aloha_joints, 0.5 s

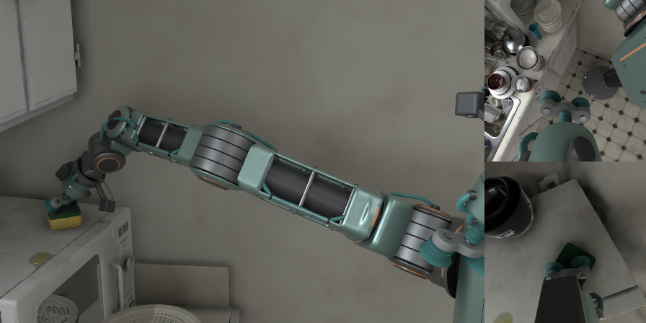R joints 121 36 -87 54 -49 -5 48, 429 -906 319, 34 -63 -70, -88 -47 0, 40. L joints 144 20 90 97 64 -55 68, 384 -14 510, -1 -44 -90, -82 52 -24, 40. Torso joints 772. Camera 862 238 750, -61 -74 -28, -77 64 0
[2.521, 0.357, 1.569, 1.689, 1.116, -0.962, 1.190, 1.00, 2.104, 0.632, -1.522, 0.948, -0.852, -0.080, 0.842, 1.00, 0.772]

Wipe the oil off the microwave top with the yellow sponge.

[2.521, 0.357, 1.567, 1.686, 1.116, -0.964, 1.187, 1.00, 2.096, 0.599, -1.521, 1.002, -0.855, -0.054, 0.826, 1.00, 0.771]
